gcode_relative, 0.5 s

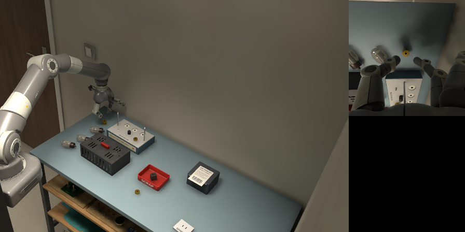R 789 13 80, 6 -2 -100, 96 -26 7, 33, tips 0 -29 176, 30 124 158, 0 27 178, -30 124 157. Base. Camera -629 -861 1272, 77 25 -58, 37 -93 9

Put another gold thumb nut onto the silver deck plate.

G91 G1 X0.6 Y0.4 Z-12.1 A0.0 B0.0 C0.3 S33.4
